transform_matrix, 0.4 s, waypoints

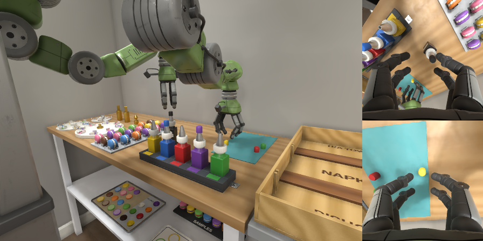R 586 -95 909, 0 0 -100, 7 100 0, 35, tips 19 -26 146, 18 25 147, -18 26 146, -18 -26 146. L 436 101 1045, 0 0 -100, 66 75 0, 52, tips 19 34 146, 18 -34 146, -18 -34 146, -18 34 146. Base. Camera -116 -425 1170, 74 62 -25, 63 -77 -4
right matrix: -0.998 0.070 0.003 0.586 0.070 0.998 0.001 -0.095 -0.002 0.001 -1.000 0.909; gripper: 0.035; thumb: 0.019 -0.026 0.146; index: 0.018 0.025 0.147; middle: -0.018 0.026 0.146; ring: -0.018 -0.026 0.146
left matrix: -0.748 0.663 0.000 0.436 0.663 0.748 -0.003 0.101 -0.002 -0.003 -1.000 1.045; gripper: 0.052; thumb: 0.019 0.034 0.146; index: 0.018 -0.034 0.146; middle: -0.018 -0.034 0.146; ring: -0.018 0.034 0.146
base: 0.000 0.000 0.000

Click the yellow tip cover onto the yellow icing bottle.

right matrix: -0.997 0.071 0.003 0.587 0.071 0.998 0.001 -0.096 -0.003 0.001 -1.000 0.885; gripper: 0.021; thumb: 0.019 -0.019 0.146; index: 0.018 0.017 0.147; middle: -0.018 0.019 0.146; ring: -0.018 -0.019 0.146
left matrix: -0.748 0.663 0.000 0.436 0.663 0.748 -0.002 0.101 -0.002 -0.002 -1.000 1.045; gripper: 0.053; thumb: 0.019 0.035 0.146; index: 0.018 -0.034 0.147; middle: -0.018 -0.035 0.147; ring: -0.018 0.035 0.146
